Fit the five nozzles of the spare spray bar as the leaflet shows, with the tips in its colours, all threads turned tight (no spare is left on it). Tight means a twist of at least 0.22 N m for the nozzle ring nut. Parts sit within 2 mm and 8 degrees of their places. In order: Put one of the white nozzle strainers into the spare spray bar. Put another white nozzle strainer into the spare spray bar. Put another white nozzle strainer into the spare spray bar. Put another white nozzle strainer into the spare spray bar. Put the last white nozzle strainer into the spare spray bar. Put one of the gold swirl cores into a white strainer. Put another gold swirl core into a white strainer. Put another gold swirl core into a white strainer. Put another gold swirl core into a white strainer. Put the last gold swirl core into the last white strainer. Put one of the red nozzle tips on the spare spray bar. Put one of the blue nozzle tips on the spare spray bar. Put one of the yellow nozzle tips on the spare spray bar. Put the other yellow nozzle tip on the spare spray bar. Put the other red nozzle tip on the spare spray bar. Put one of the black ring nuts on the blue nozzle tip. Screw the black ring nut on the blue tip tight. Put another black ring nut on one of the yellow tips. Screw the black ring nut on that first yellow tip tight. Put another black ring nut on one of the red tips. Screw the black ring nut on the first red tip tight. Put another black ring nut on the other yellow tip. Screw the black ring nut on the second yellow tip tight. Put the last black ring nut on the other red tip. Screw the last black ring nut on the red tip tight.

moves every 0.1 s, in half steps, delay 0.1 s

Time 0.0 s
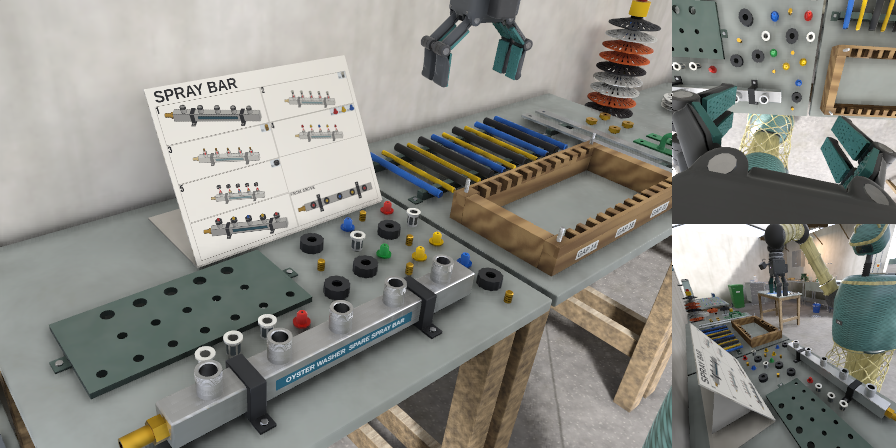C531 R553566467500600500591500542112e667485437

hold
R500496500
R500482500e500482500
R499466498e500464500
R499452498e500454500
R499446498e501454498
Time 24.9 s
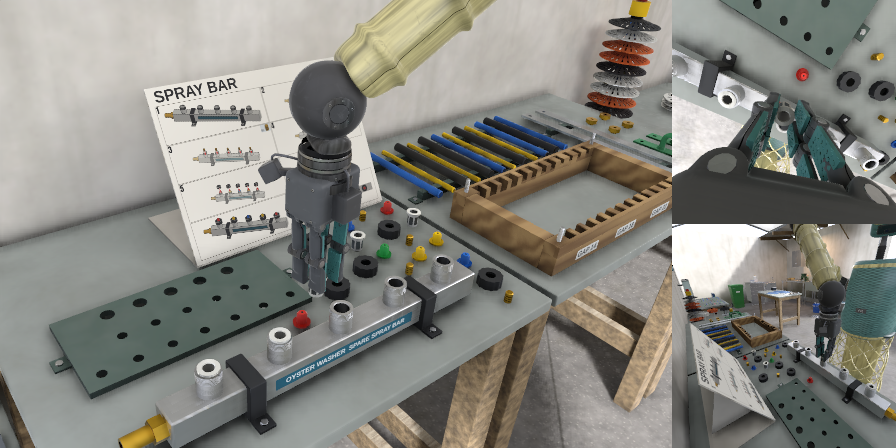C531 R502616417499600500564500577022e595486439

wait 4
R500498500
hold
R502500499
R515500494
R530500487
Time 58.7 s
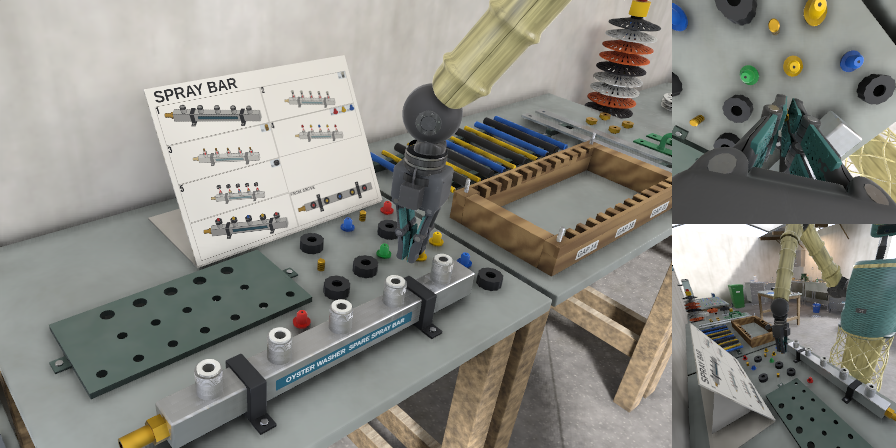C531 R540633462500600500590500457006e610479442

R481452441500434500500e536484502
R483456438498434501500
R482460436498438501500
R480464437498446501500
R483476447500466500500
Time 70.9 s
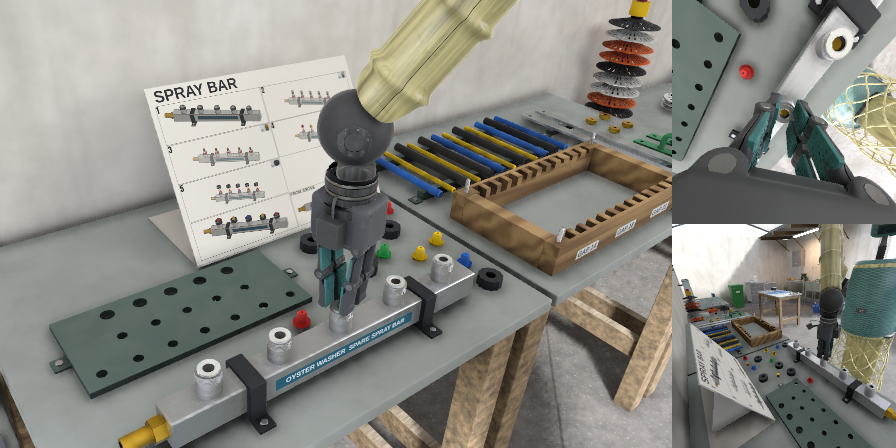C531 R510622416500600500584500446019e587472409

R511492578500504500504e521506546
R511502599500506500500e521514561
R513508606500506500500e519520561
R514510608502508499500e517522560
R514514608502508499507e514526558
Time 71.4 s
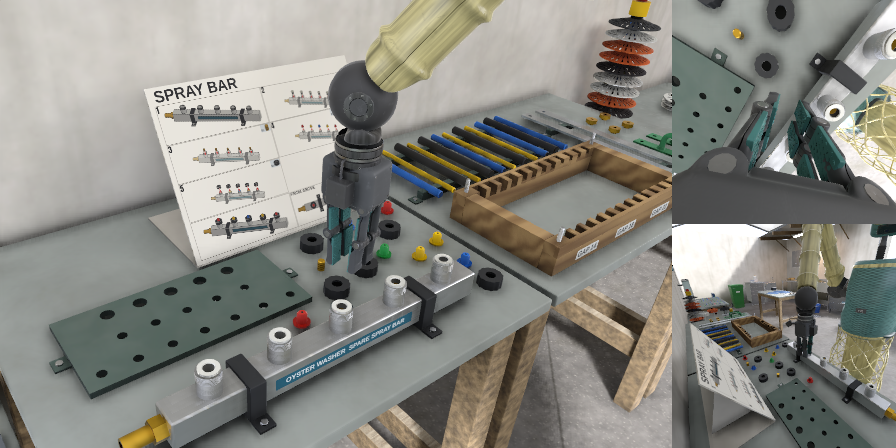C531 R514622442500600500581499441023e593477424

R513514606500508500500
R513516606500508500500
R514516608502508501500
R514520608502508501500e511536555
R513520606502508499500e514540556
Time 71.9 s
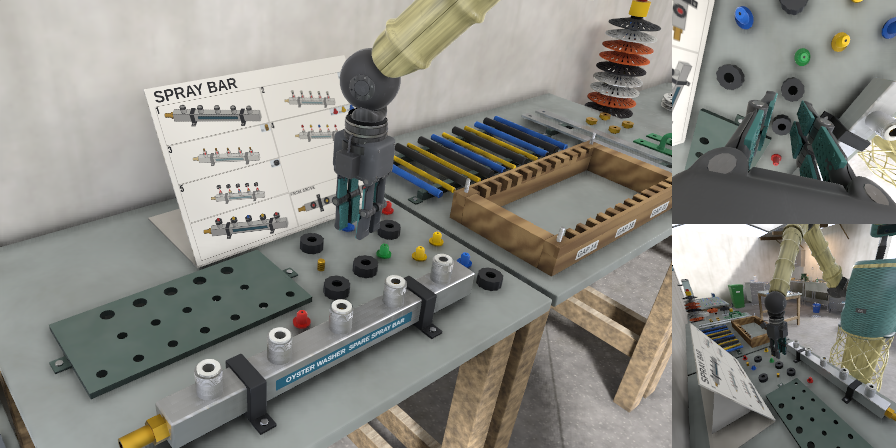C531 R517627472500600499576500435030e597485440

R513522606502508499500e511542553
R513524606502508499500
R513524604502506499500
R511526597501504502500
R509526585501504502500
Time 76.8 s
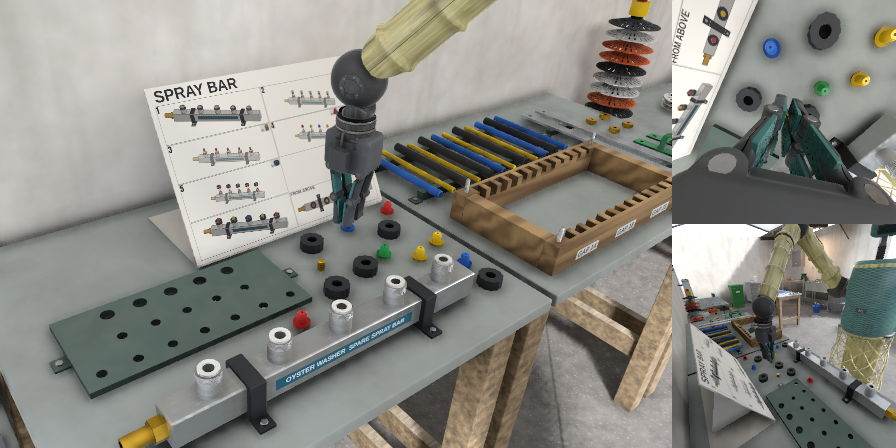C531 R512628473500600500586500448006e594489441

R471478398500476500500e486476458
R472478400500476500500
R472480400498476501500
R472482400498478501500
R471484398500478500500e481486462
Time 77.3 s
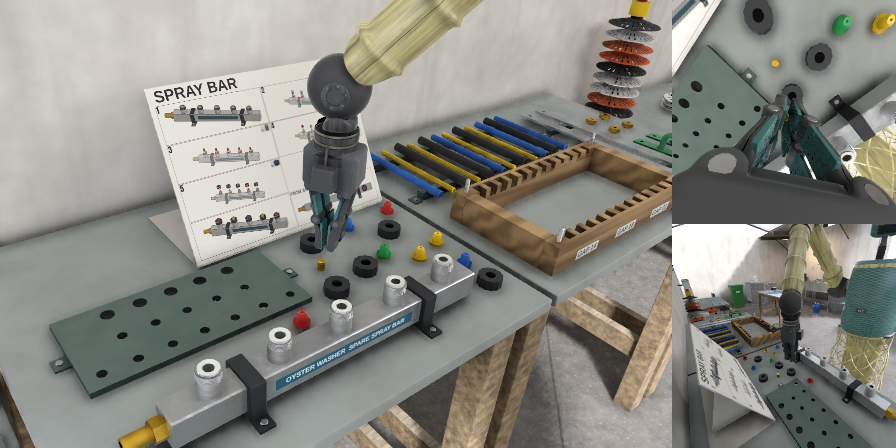C531 R504623445500600500595500468006e590482429

R471484398500478500500
R471486398498480501500
R472486400498482501500
R474490408498484501500e479496462
R477494419500488500500e481498468
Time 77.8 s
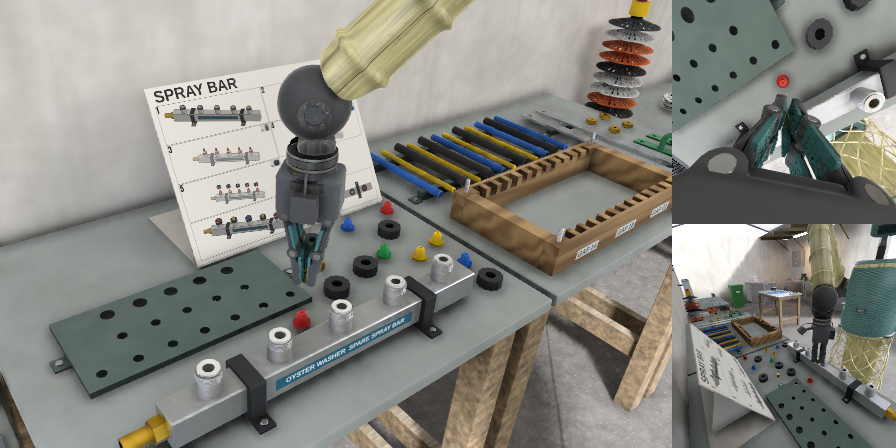C531 R497619418500600501599500487006e584479417

R484496442500492500500e485500475
R490498463
R495498483
hold
hold
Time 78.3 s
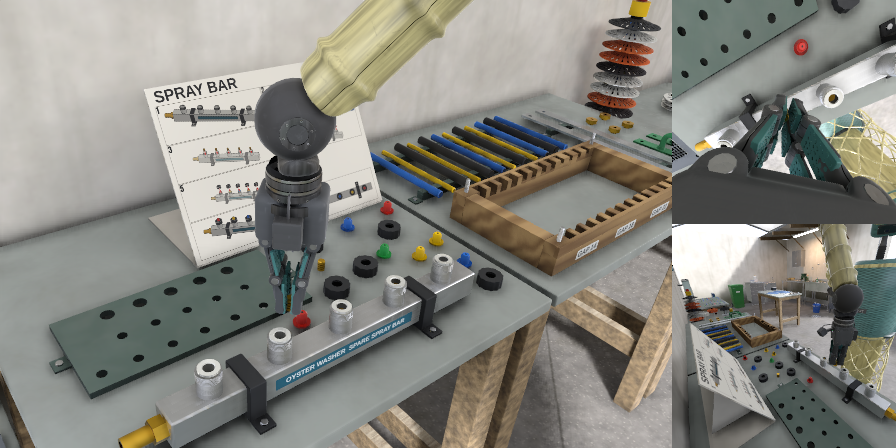C531 R493618407500600501600500492006e581479412

R500500500
hold
hold
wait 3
R495500483
R491500467
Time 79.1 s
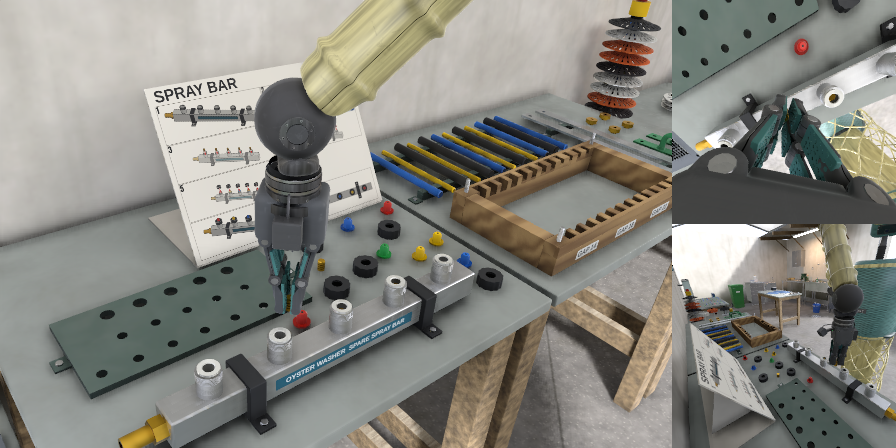C531 R493619405500600500600500492006e581479412

R490504463
R491506467
R494508479
R497508488498504501500
R498510494498522501500
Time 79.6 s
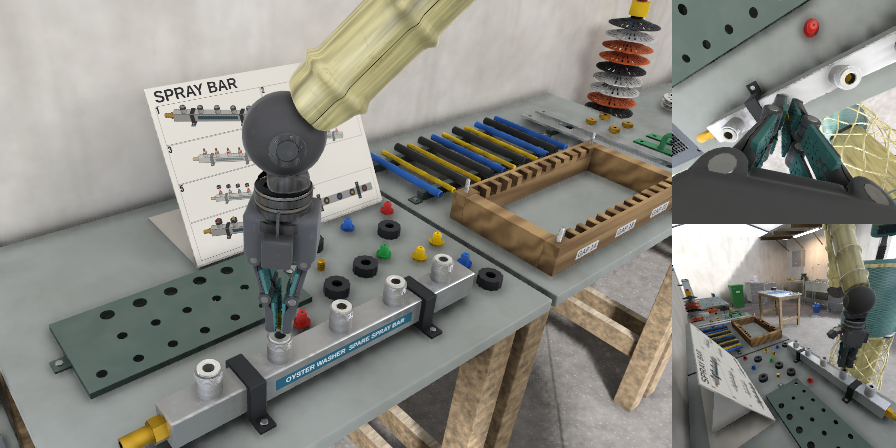C531 R491620398500600500600500491006e577480407

R499512498500544500500e487498470
R499510498500554500500e487496462
R499506498500554500500e488494458
R500508500502548499500
R500512500502542499500
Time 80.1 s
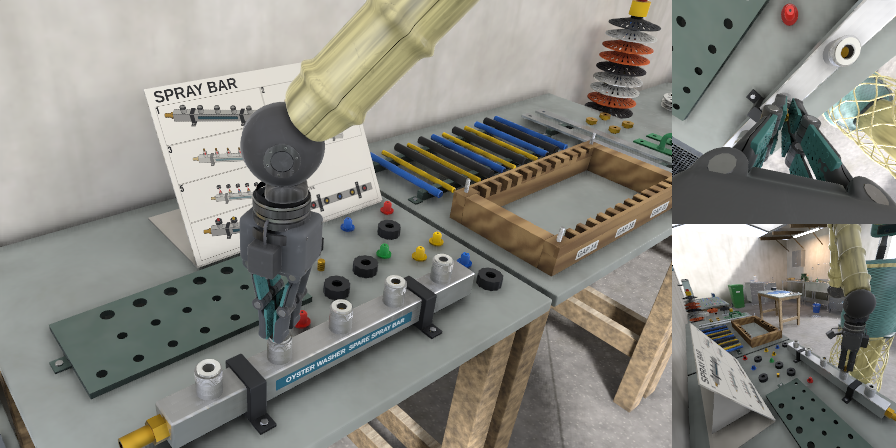C531 R491623398500600500587500451006e574479397

R500508500500524500500
R500502500
hold
R502500499500500500500
R499500498500500500513
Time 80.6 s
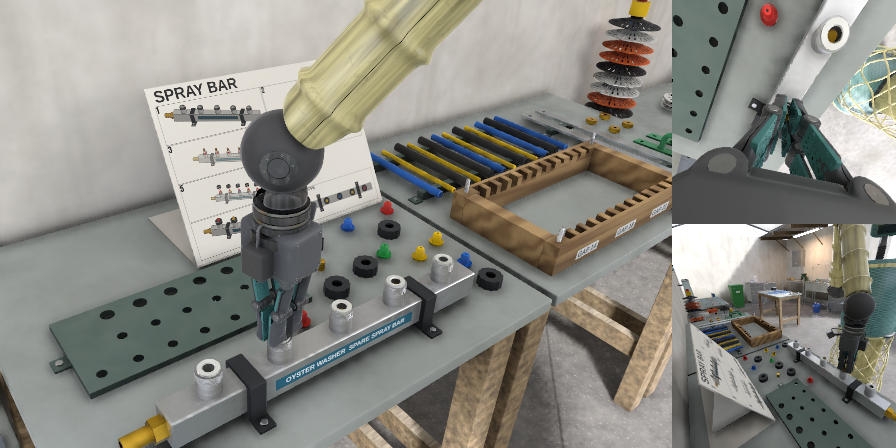C531 R491624398500600500579500439006e573479394

R500500500
hold
hold
R500498500
R502488506
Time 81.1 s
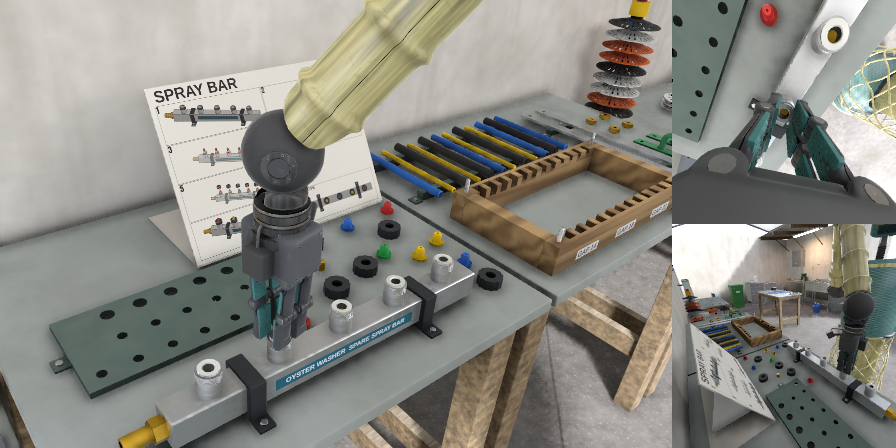C531 R491624398500600500579500439019e573479394

R503480520500498500500
R509482547500492500500e520496542
R514494573500484500506e522504564
R516506593500478500500e522512577
R518512601500476500507e521518583
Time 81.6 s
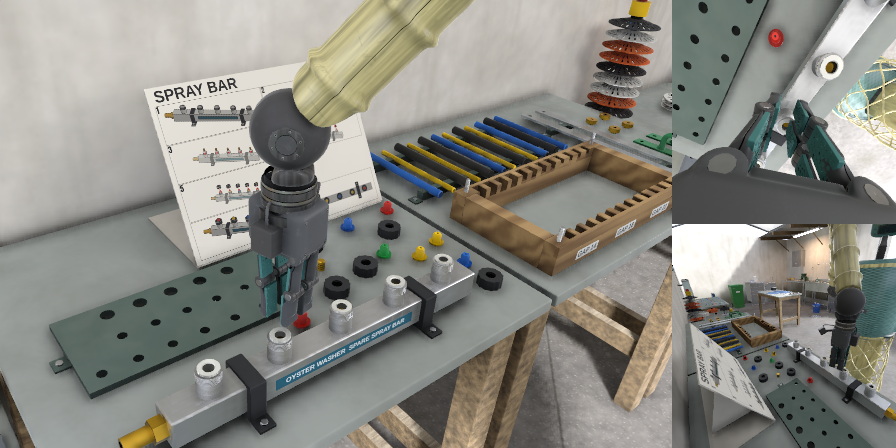C531 R493621410500600500584500446025e578479407

R519518603500474500500
R519522605500470500500
R519524605500470500500
R519526605500470500500e527536582
R520528602502472499500e527540580
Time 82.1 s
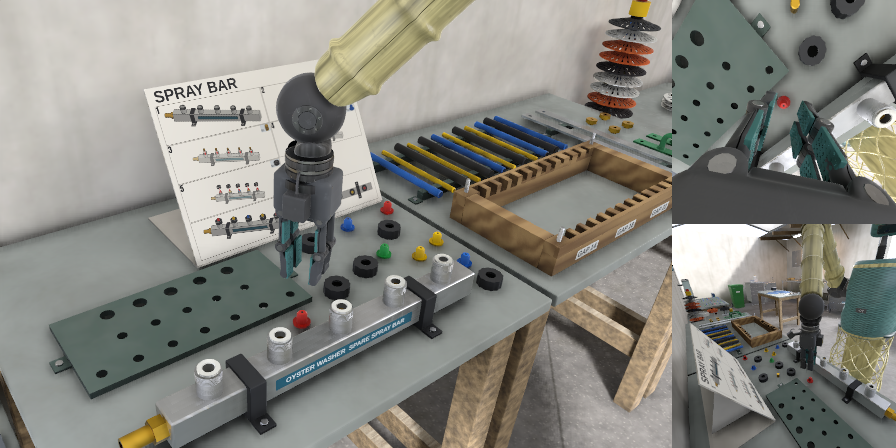C531 R498627439500600499595500470030e585487430

R520530600502474499500
R516532593500478500500
R514532579501482502500
R511528555502490501500
R507518531502496499500
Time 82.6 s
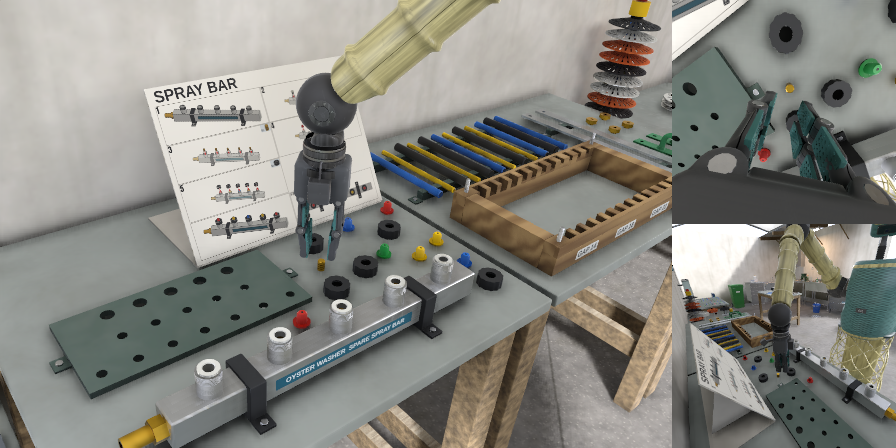C531 R503635464500600499600500490030e590497446

R501510512
hold
hold
hold
hold
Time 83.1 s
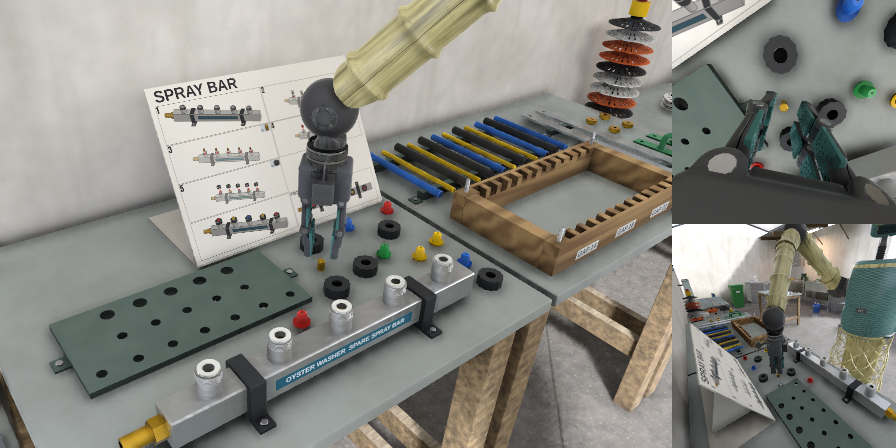C531 R503637466500600500600500491030e589498447

hold
hold
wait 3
R500512500e500510508
R500526500
R500530500
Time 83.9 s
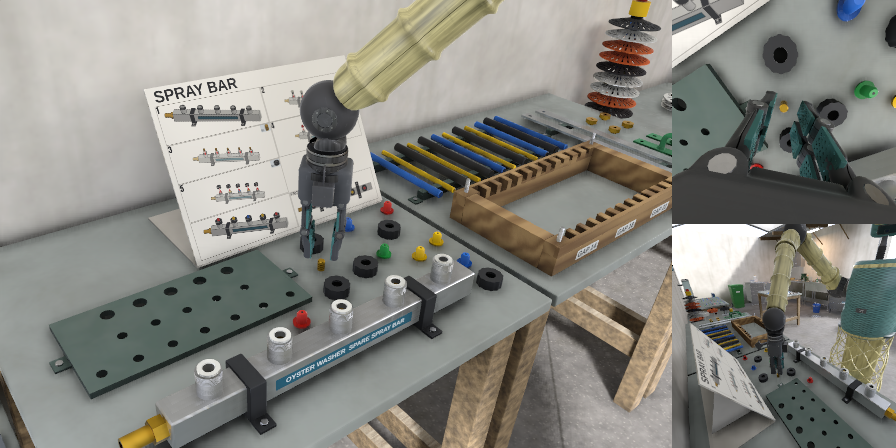C531 R503640466500600500600500491030e589500448

R499526498
R501518498
R502512499
R500506500
hold
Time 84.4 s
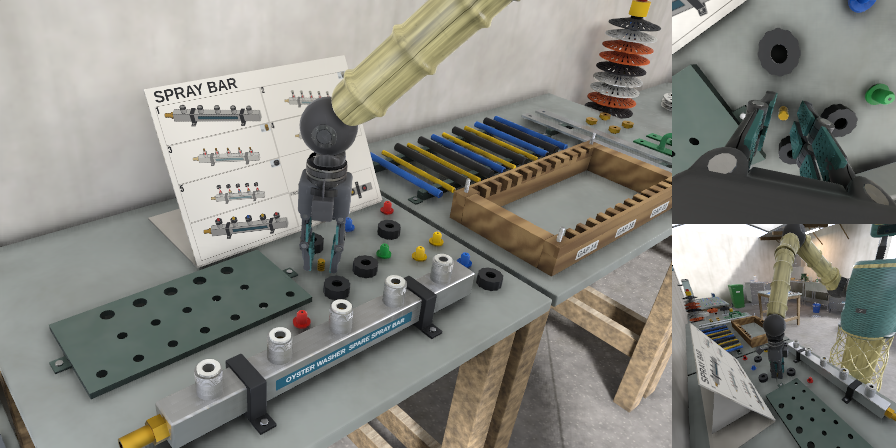C531 R503645466500600500600500491030e587503448

R499500498500500500470
hold
hold
hold
hold
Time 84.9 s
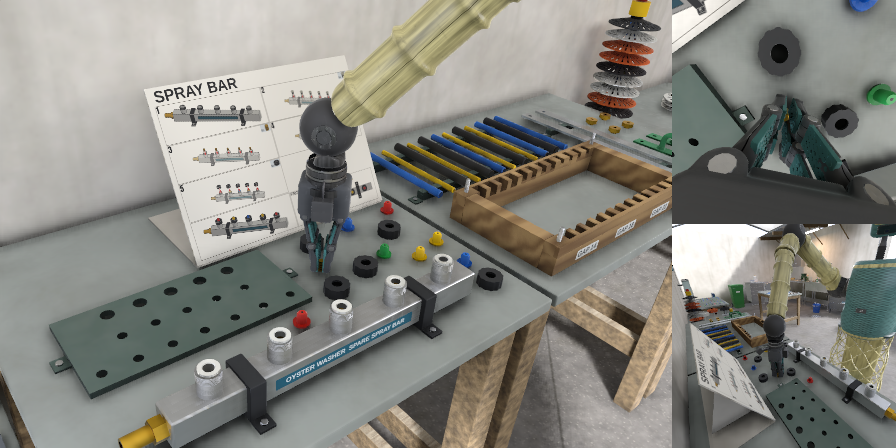C531 R503645466500600500600500491006e587503448

hold
R500496500
R499486496
R494472487
R485462461500498500500
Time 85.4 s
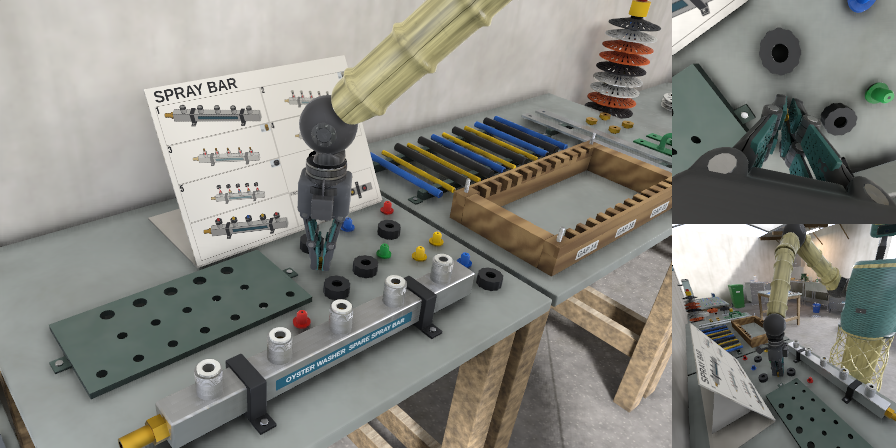C531 R503642465500600500600500491006e587501447

R475458434e491470467
R468460416500496500500e484470457
R466460408e480470450
R464464402500496500500e477474446
R462464403500496500500e477476446
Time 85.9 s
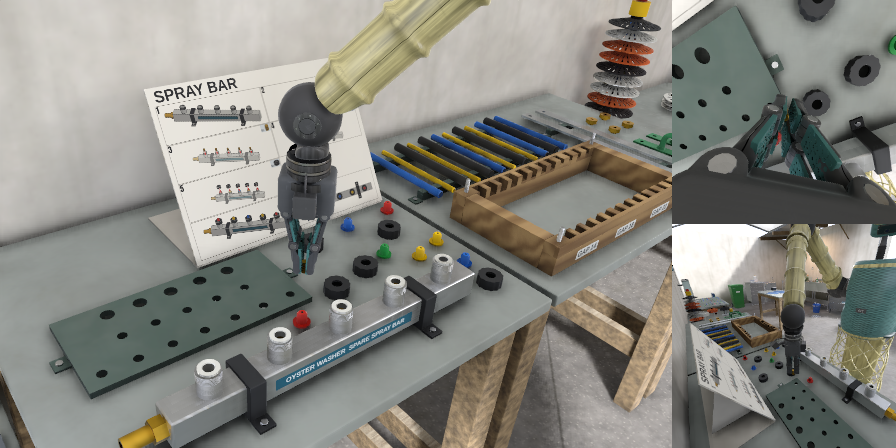C531 R494631443500600500600500494006e583493434

R462468403e477480446
R464470402498496501500e477482446
R464470400e477484446
R463470398500496500500e474488445
R462474401500496500500
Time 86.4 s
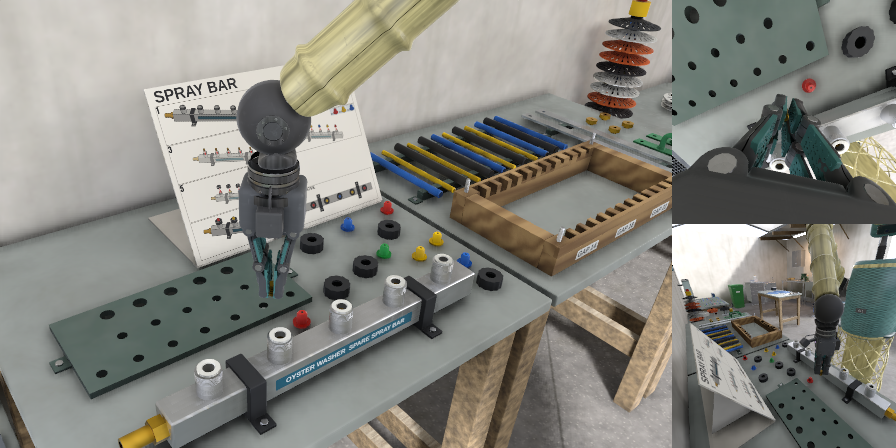C531 R483622413500600500600500498006e576488419

R462478401498496501500
R464482408
R469486419500498500500e477500455
R478492438
R485496463
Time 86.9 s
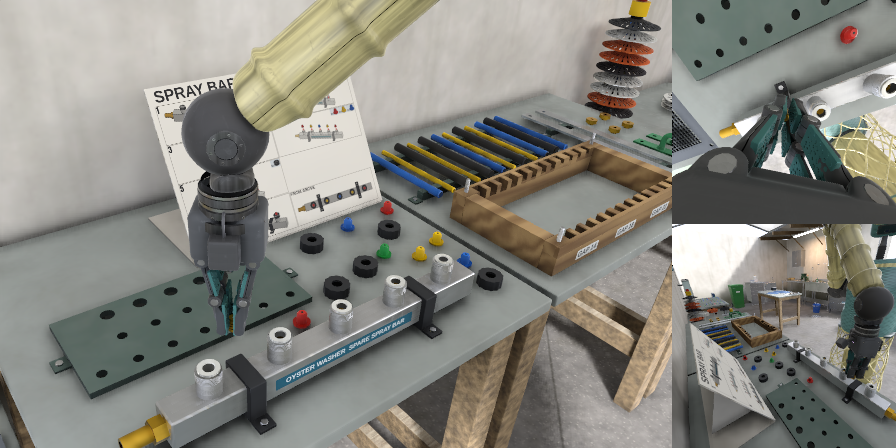C531 R476619393500600501600500500006e569487405

R493498483
hold
hold
hold
hold
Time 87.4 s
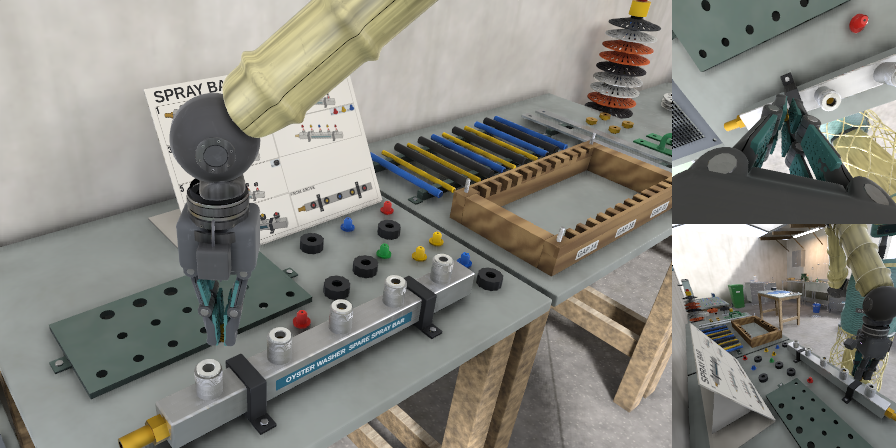C531 R475619391500600500600500500006e569487404

hold
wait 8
R496500485
R489502468
R485504463
R488506466
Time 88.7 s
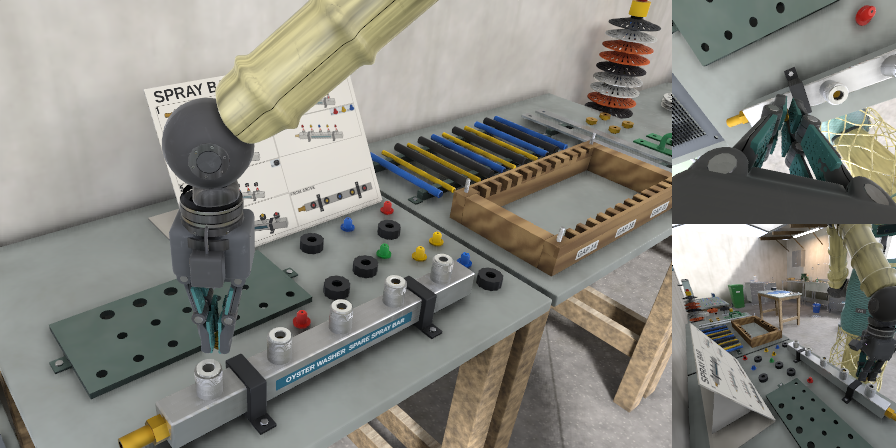C531 R473619386500600500600500500006e566488400

R492508477
R495508489498502501500
R498510494500522500500e493502490
R499512498500544500500
R499510498500554500500e494496471
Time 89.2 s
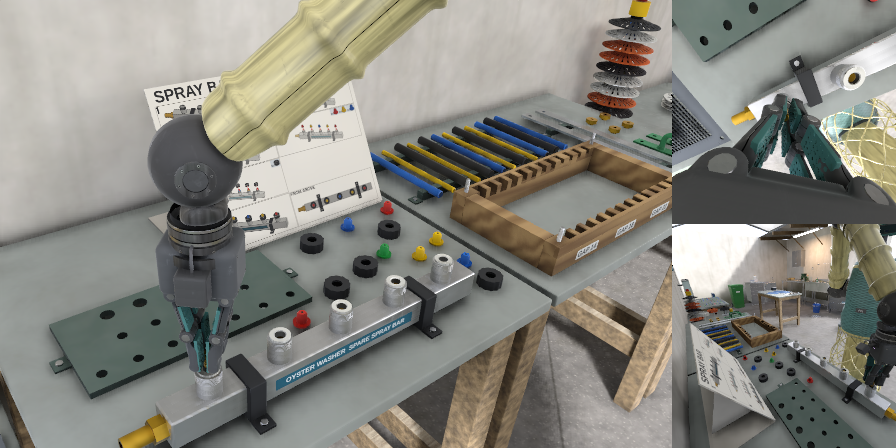C531 R472622383500600500599500484006e564488396

R500508500501554502500e496500487
R500510500500548500500e497504497
R501512502500542500500e496510509
R500508500500524500500e497506511
R500502500500508500500e500502506
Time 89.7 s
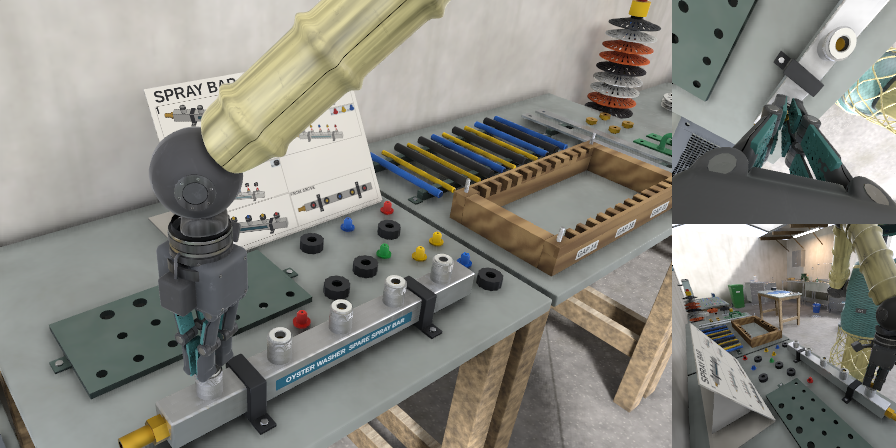C531 R471624383500600500584500446006e563489395

hold
hold
R500498500500500500513
hold
hold
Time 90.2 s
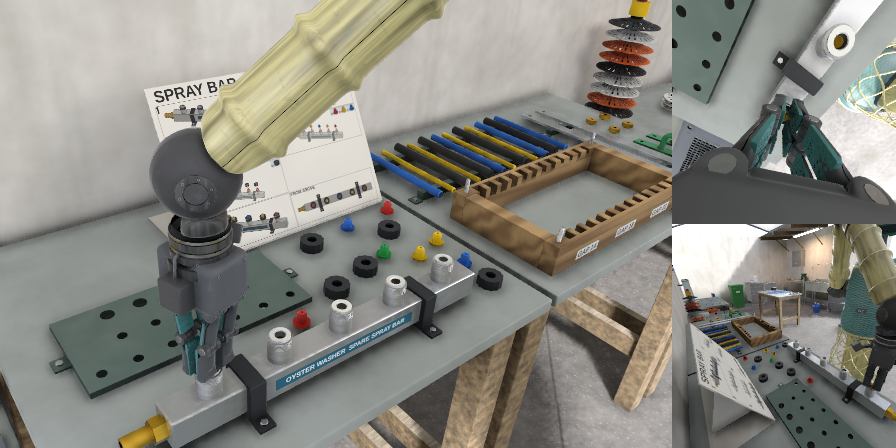C531 R471624383500600500584500446019e563489395

hold
hold
R505492511500498500500
R513486525500496500500
R528488555500492500500
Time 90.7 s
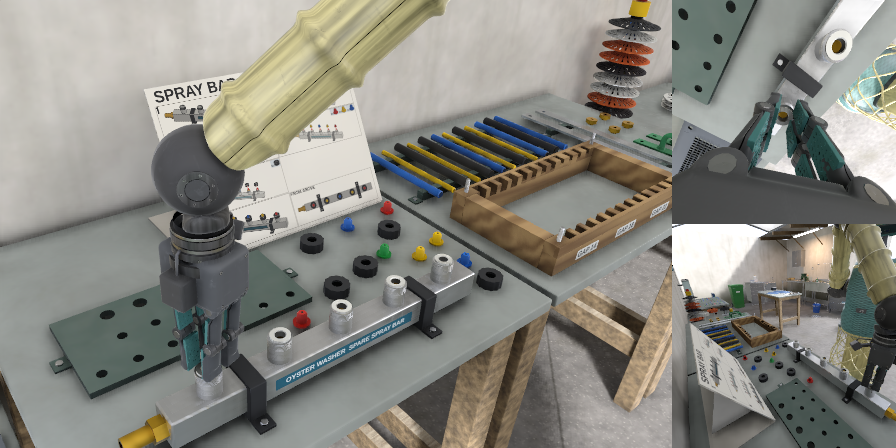C531 R473623385500600500585500447019e565488397

R539494580500488500504e534488563
R544498596500482500500e541492578
R548500603500480500500e543496579
R548502603500480500500e544498577
R548502599500478500504e546502576
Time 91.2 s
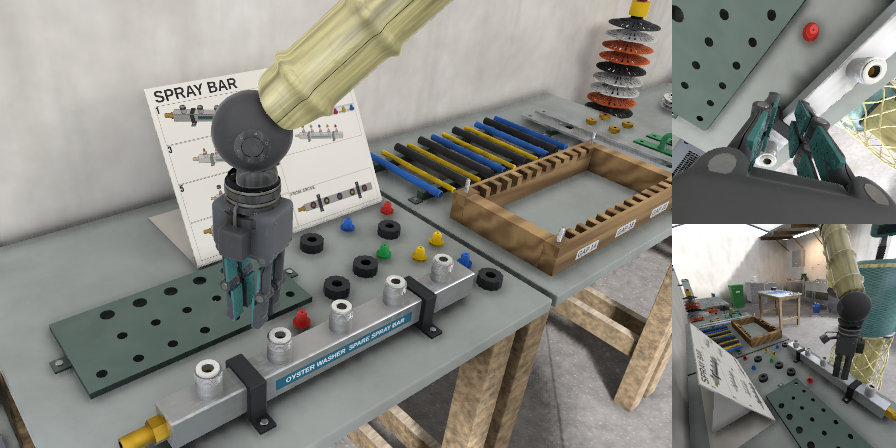C531 R486622413499600500593500463026e576486416

R547504599502478499500e546506576
R548506603502476499500
R547506601500476500500
R547504601499476498507
R547506601501474498500e554518572
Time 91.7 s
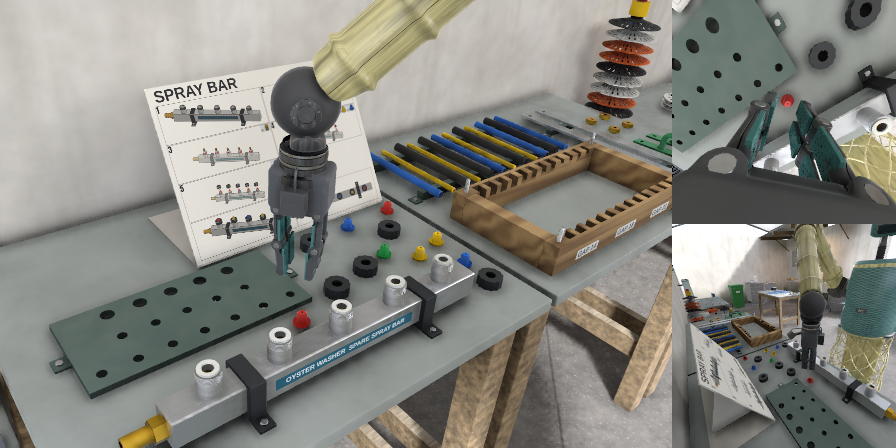C531 R497624438500600499598500483034e589489437

R547508599502474499500e557522571
R547508601500474500500e558522567
R547506601500474500500e557524563
R547508601502476499500e557526561
R547510599502476499500
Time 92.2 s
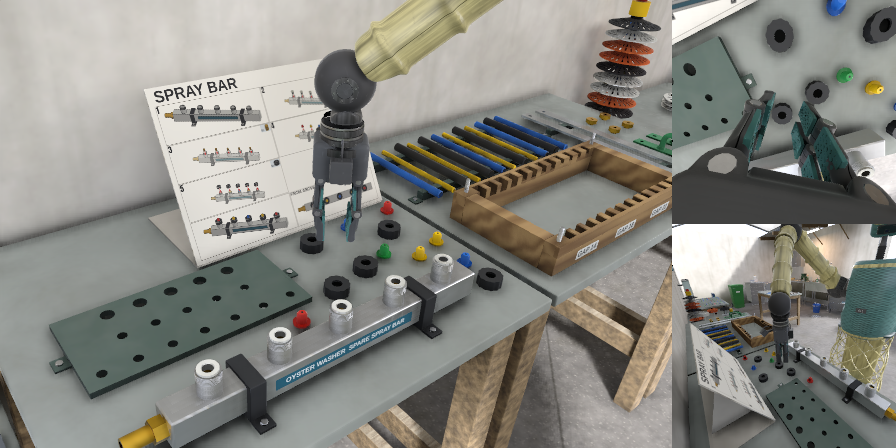C531 R510626466500600500600500507034e606495456

R547512599500476500500
R547512599500476500500e554534553
R547512599502478499500e554536551
R547512599502478499500
R548516599500480500500
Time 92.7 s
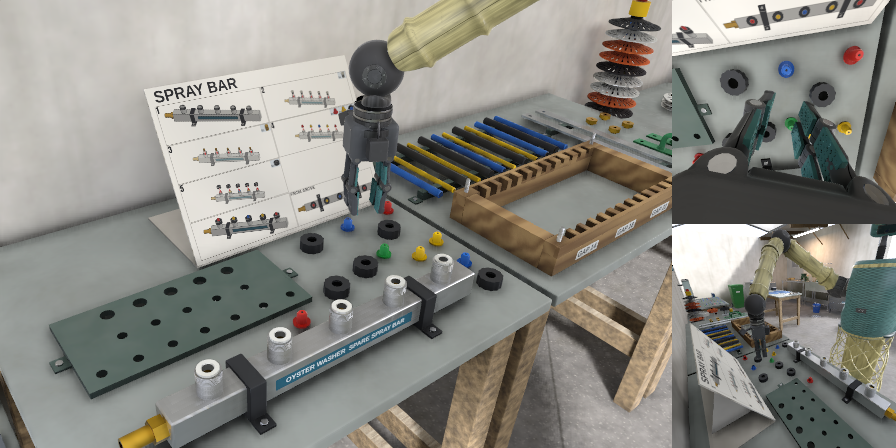C531 R523629493500600500596500529034e620505470

R546516597500482500500e544540538
R542518592502484499500e539542535
R537522579502486499500
R526520555502490499500
R515518531
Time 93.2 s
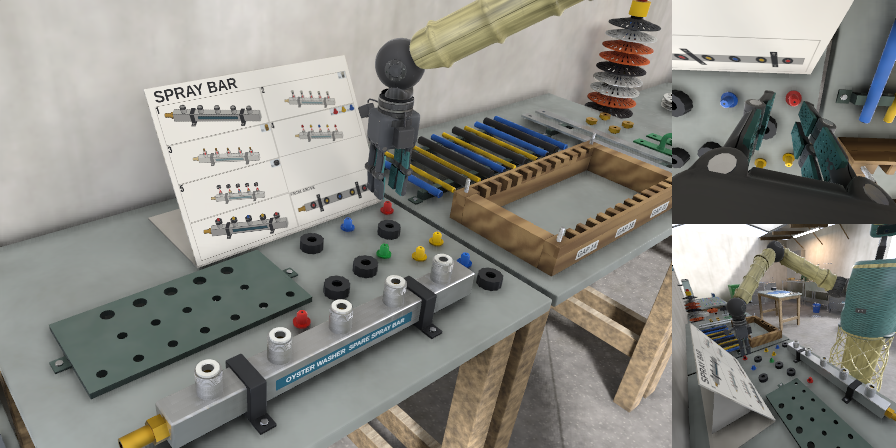C531 R534635516500600499591500542034e630515478

R506510513
hold
hold
hold
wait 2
R497498497
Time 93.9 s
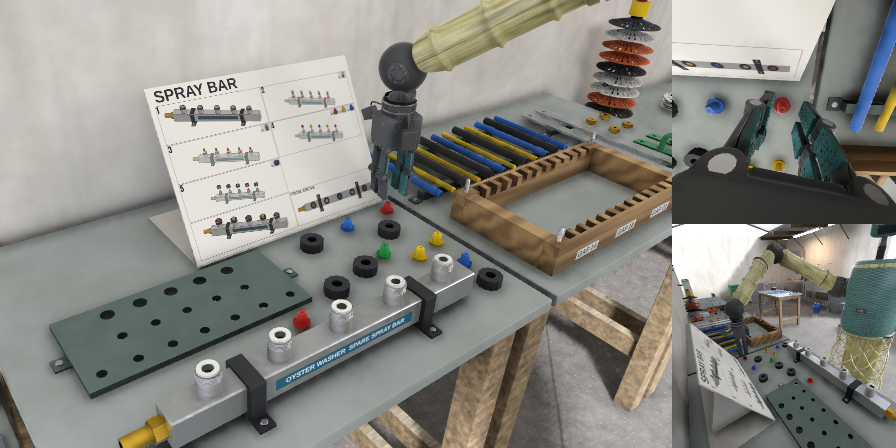C531 R535636518500600500591500542034e630516479

hold
hold
hold
hold
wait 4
R501514496
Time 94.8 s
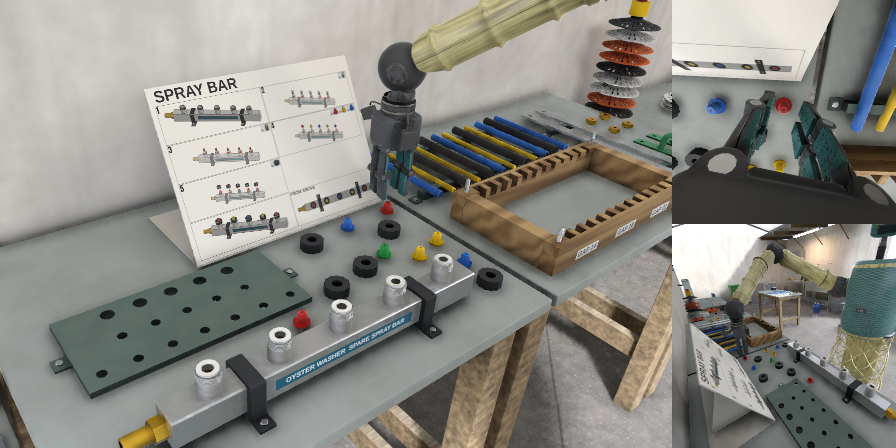C531 R534636518500600500591500542034e629516479

R501528496
R501534496
R499532498
R499524498e498518509
R500512500e504512507
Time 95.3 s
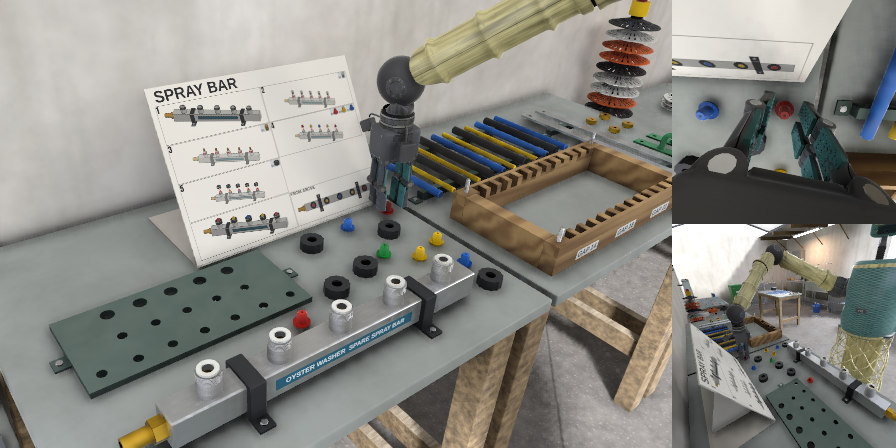C531 R535643517500600500591500542034e627519480

R500504500e503506503
Re500502500
R499500498
R499500498500500500474
hold
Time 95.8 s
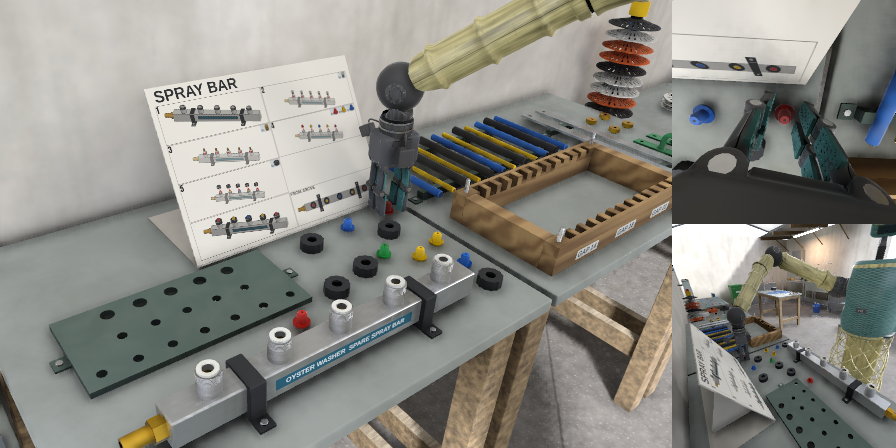C531 R534644517500600500591500542033e627520480

hold
hold
R501496498
R503484495
R503472489
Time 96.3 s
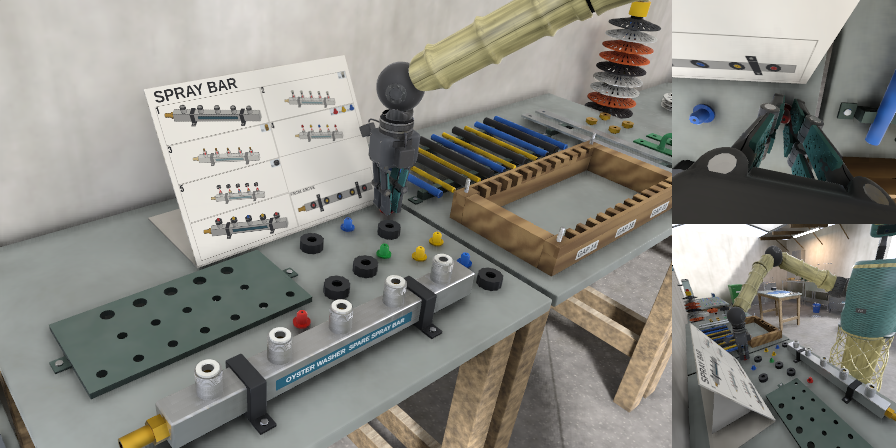C531 R535643517500600500591500542011e628519480

R507460465
R510454439
R515454419
R518454408e528444475
R519456403
